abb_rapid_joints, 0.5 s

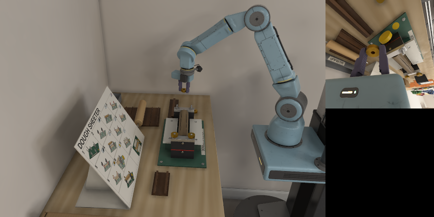R joints 27 25 15 104 -25 61 -87, 520 -132 163, 0 -1 -100, -89 46 0, 29. Torso joints 518. Base. Camera 521 1126 783, 8 -86 -50, -100 -9 -1
MoveAbsJ [27.5,24.6,15.5,104.1,-25.2,61.4,-87.3], vmax, fine, tool0;
g_MoveTo 28.7;
Set_torso [518.2];
Set_base [0.0,0.0,0.0];

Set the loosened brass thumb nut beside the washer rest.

MoveAbsJ [20.7,30.3,0.4,106.4,-14.4,50.7,-36.1], vmax, fine, tool0;
g_MoveTo 18.9;
